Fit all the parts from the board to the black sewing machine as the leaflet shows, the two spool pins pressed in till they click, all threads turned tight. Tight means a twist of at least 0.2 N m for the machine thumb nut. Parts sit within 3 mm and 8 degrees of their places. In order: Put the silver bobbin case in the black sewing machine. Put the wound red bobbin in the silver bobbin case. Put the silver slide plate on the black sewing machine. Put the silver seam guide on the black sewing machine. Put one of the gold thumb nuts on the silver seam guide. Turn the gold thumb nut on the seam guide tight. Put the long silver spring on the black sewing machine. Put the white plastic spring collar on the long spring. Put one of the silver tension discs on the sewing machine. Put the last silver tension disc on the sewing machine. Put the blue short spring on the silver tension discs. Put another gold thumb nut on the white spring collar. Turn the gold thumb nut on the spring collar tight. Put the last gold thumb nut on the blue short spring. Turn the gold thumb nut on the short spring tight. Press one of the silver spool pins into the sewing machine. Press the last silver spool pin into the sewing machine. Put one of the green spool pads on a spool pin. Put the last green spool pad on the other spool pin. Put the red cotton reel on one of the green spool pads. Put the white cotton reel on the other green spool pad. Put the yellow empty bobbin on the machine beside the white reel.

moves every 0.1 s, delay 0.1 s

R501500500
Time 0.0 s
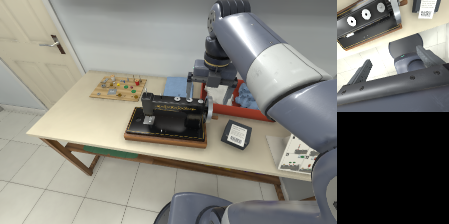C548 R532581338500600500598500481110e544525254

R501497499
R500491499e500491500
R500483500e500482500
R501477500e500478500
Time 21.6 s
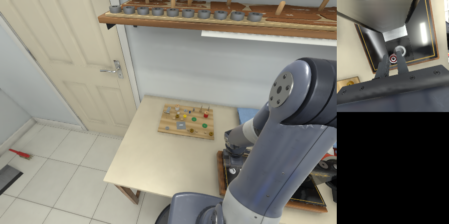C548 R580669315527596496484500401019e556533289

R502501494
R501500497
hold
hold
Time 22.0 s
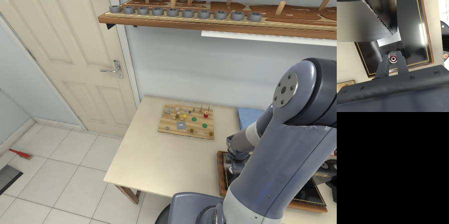C548 R581669312527596496484500401019e556533289

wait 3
R500500500
hold
R500500500
hold
hold
R500504500
R499507500
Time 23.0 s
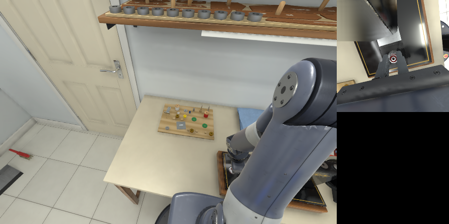C548 R581670313527596496484500401019e556533289

R499507500
R500505500
R501504499
R502504499
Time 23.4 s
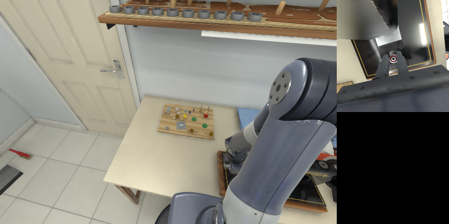C548 R580673313527596495484500401019e557535293

R501505499
R500505500
R500503500
R500501500500500500510
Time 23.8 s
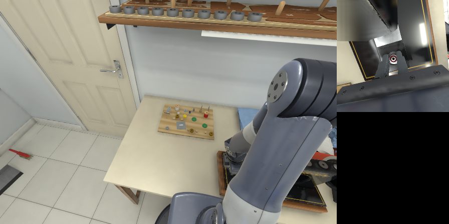C548 R581675313527596496484500401019e558536295

R500500499500500500507
hold
hold
hold
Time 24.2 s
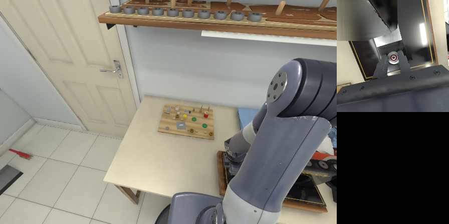C548 R581675313527596496484500401026e558536295

hold
R499489501
R496479506
R485480519500499501500
R474488533500498502492
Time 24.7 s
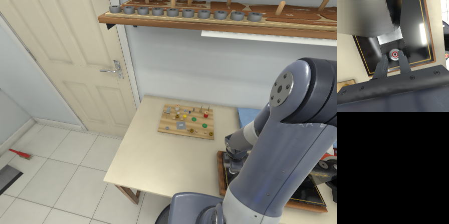C548 R579669315527596496484500401026e556534291

R468498541500497502500
R468506541500497502500
R468510541
R469510541501498501500
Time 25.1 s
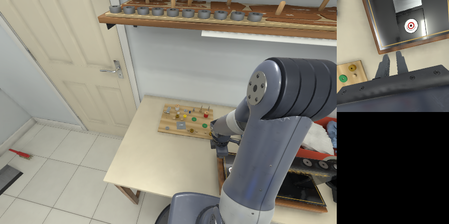C548 R565669332525597496488499401018e549535295

R469510542501497502500
R470510541501497502500
R470509542501497502500
R469507543500497502500
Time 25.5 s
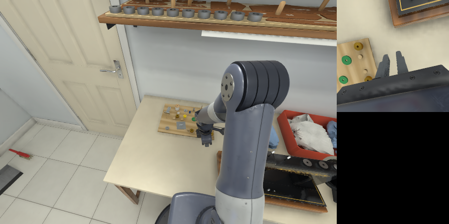C548 R550674353523597498492500400018e540545310

R469506542500497502500
R468505541501497502500
R468504541501497502500
R468504542501497502500
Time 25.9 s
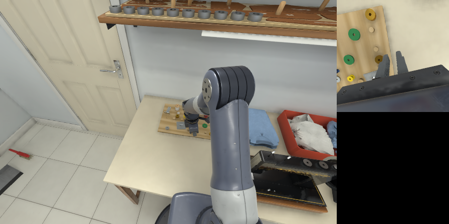C548 R535676371521598499497500400018e533554319

R470504540501498502500
R471504538500498502500
R477504531500498502500
R484504522
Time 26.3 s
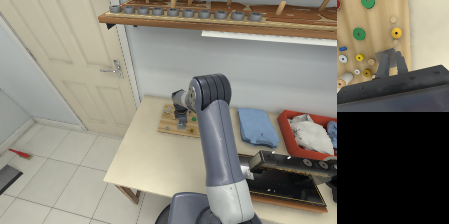C548 R524678386519598499499499400018e528562325

R492502511501499501500
hold
hold
hold
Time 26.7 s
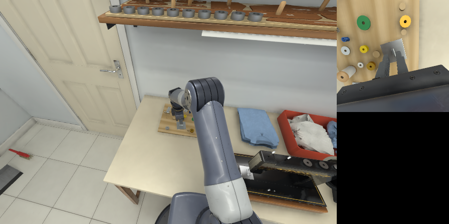C548 R521679390518598500501500400018e526567327

hold
hold
R501499498
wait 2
R501498499
hold
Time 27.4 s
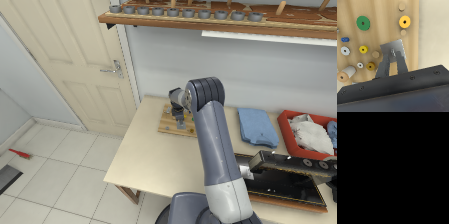C548 R521679390518598500501500400018e526566327

R501499499
R501504499
R501512499
R501516499
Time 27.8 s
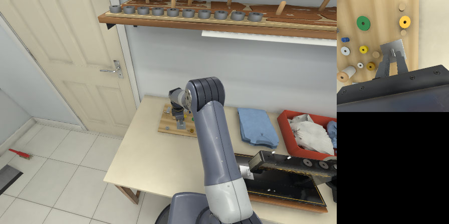C548 R521681390518598500501500400018e526568328

R501516499
R501511499
R501505499
hold
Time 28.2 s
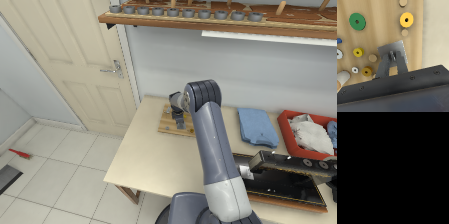C548 R521687390518598500501500400018e526571330

hold
R500499499500500500482
hold
hold
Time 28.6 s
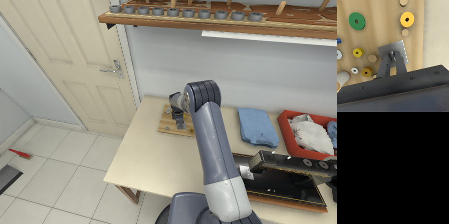C548 R521687390518598500501500400006e526571330

hold
R501497498
R502487497
R505476494
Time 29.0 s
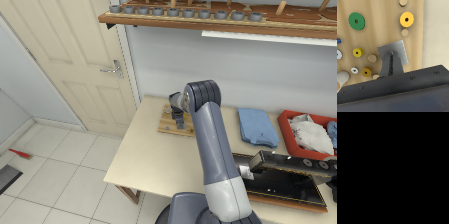C548 R521686390518598500501500400005e526571330

R514474481500501500500
R524479467500502500500
R531485459500503500500
R532490457500503500500
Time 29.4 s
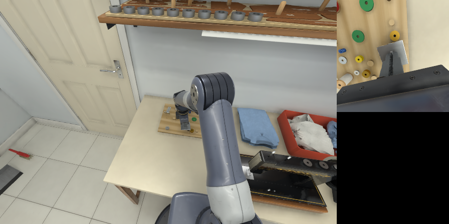C548 R529677380518598500499500400005e530560323

R532493457500503499500
R532493456500503499500
R532492456
R532490456499503500500
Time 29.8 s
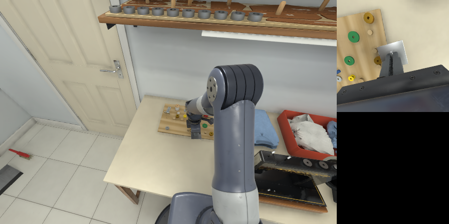C548 R542674362518598500494501400005e537549314

R532488456499503500500
R532488456500503500500
R531487457500503500500
R531487458
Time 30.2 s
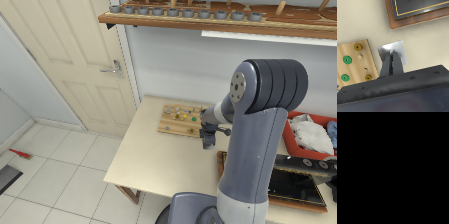C548 R556669343518598499490501400005e544539302

R531491458499502499500
R532498458499503499500
R532504459500503500500
R530508461500503500500
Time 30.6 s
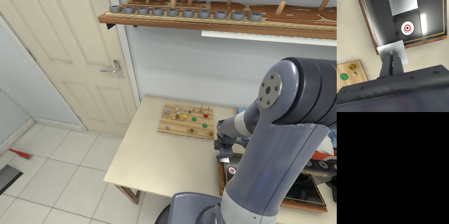C548 R572667323518598498486500401005e553533289

R522508471
R515506479499501499500
R509503488
R505501495500501500500
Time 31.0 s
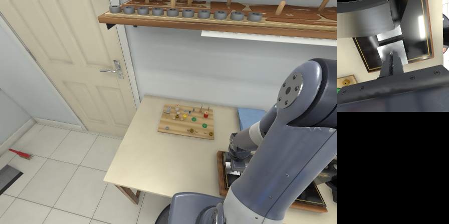C548 R579670313518598497484500401005e558533288

R502500498
hold
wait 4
R499500500
hold
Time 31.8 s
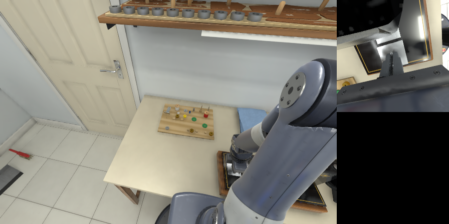C548 R579670313518598497483500401005e558533288

hold
hold
R500503500
R499506500
R499506500
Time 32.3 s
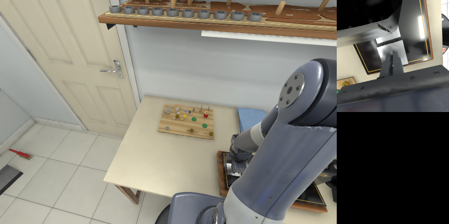C548 R579671313518598497483500401005e559534290

R499504500
R501504499
R502503499
R501503499
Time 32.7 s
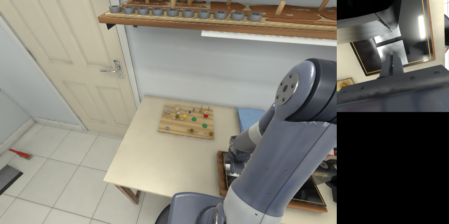C548 R579673313518598497483500401005e559535291

R500502500
R500501500
R500501500
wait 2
R500501500500500500510
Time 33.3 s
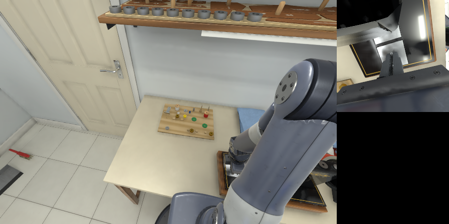C548 R579674313518598497483500401005e560535292

R500501500500500500509
hold
hold
R500494500500499500500
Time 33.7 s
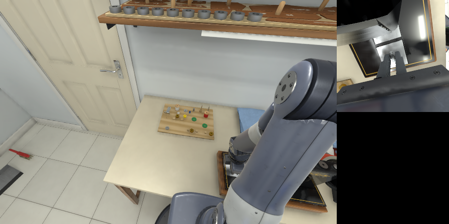C548 R579674313518598497483500401014e560535293

R499483502500498500500
R493480509500492500500
R484487522500482500500
R476495534500473500503
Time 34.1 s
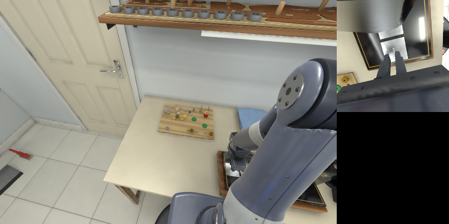C548 R577668316518598498493500400014e556532287

R470500541500467501500
R468503544500464501500
R468505544500463501500
R467506545500463501500
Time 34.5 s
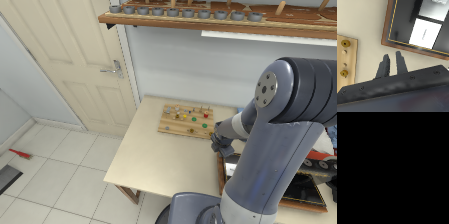C548 R564668334517598507541499409017e550534292

R467506545500463501500
R468505544500463501500
R468504544500464501500
R467504544500464501500
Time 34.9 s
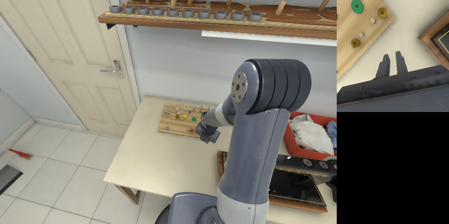C548 R549671353510599514583499445017e545539302

R467504543500463501500
R466503543500462501500
R467502542500463500500
R467502542500464500500
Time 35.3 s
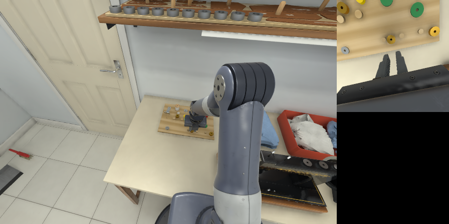C548 R532673375500599516600500504017e538548313

R467503543500463501500
R467503542500463501500
R467502542500463500500
R468502541500463500500
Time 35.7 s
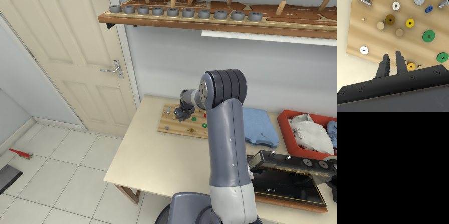C548 R519674391492599513587500550017e534556321

R468502541500463500500
R471502538501467500500
R474501534501471500500
R480500527501477501500
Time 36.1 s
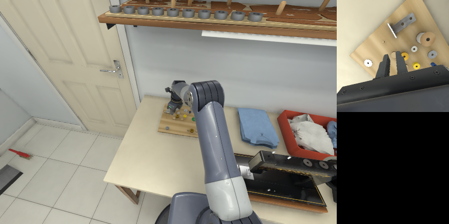C548 R504675410487599506546500589017e528576333

R486500519501483501500
R492499512501489500500
R497499504
hold
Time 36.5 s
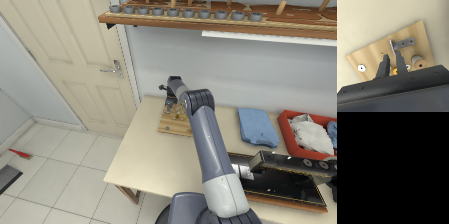C548 R500676416486599504529500596017e526584336

hold
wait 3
R501498499
hold
hold
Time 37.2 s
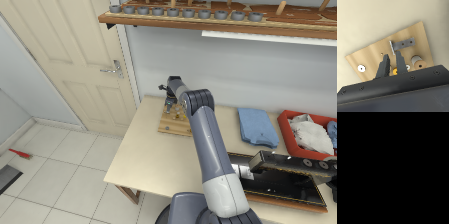C548 R500676416486599505530500595017e526584336

R501499499
hold
R501500499
R501507499
R500515499499500500500
R500518500
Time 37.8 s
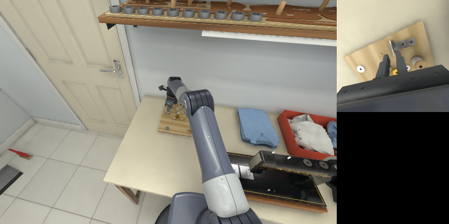C548 R500678416486599504530500595017e526585337

R500516500
R501515499
R501513499
R501508499
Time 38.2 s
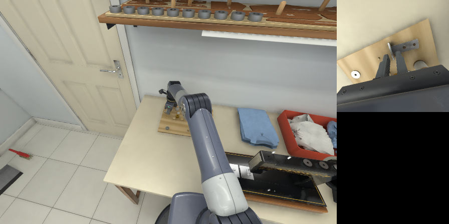C548 R500686416486599504530501595017e526592339

hold
hold
R500498498501500500483
hold
